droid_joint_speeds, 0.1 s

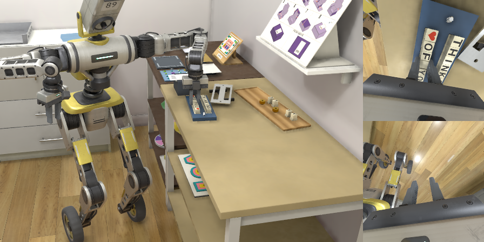R joints 114 77 -102 136 -74 100 -148, 270 -282 103, -12 -6 -99, 47 -88 0, 30. L joints 89 93 -92 134 -92 88 16, 283 347 33, 0 0 -100, 43 90 0, 19. Torso joints 299. Base. Camera 1723 -636 792, -76 48 -44, 53 85 1

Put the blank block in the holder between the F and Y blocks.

[0.00, 0.00, 0.00, 0.00, 0.00, 0.00, 0.00, 0.73, 0.00, 0.00, -0.01, 0.00, -0.01, -0.01, 0.00, 0.73, 0.000, 0.000, 0.000, 0.00]
